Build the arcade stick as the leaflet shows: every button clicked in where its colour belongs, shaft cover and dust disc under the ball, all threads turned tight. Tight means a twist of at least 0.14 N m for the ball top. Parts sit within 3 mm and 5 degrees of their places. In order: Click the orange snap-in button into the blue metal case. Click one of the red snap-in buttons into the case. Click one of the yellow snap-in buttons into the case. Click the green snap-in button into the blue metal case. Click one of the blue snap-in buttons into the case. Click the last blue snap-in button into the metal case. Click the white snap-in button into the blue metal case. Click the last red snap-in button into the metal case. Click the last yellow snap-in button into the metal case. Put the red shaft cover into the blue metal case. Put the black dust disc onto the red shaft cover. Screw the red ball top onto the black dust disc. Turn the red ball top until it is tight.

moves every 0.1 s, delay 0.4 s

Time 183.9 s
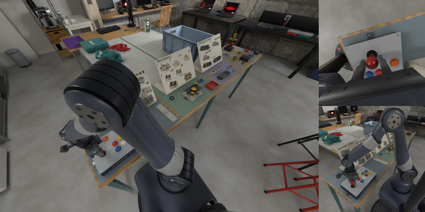C550 R420656301500600500427500569040e477537288

hold
R501500500500500500493
hold
R502500500500500500493
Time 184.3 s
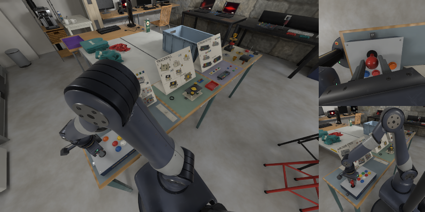C550 R420656301500600500421500561040e477537288

R502500500500501500504
R502500500500509500500
R502500500500520500500
R501500500501527500500
R501499500501528500500
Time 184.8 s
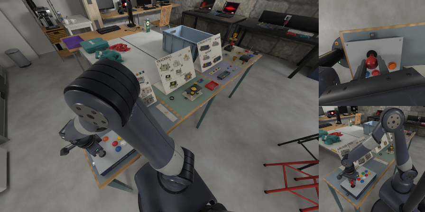C550 R420656302500600500421500561032e477537288

R501499500500528500504
R502499500500528500500
R502499500500520500500
hold
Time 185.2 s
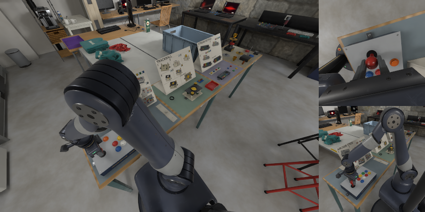C550 R420656301500600500441500581034e477537288

hold
R501500500500500500510
R501500500500500500507
R501499500500499501500
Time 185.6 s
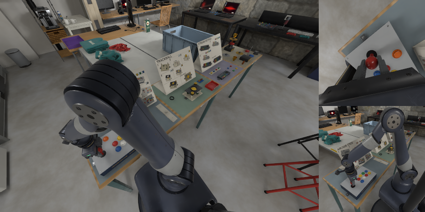C550 R420656301500600500468500595033e477537288

R501499500500487501500
R501499501500471500500
R501500501500462500500
R501500500499461500500
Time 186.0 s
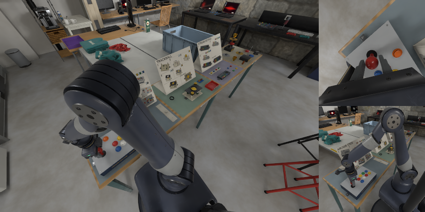C550 R420656301501600500469500595043e477537288

R501499500499473500500
R501499500500489500500
hold
R501499500500500500493
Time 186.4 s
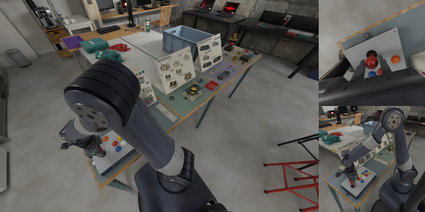C550 R420656302500600500433500574040e477537288

hold
hold
R502500500500500500493
hold
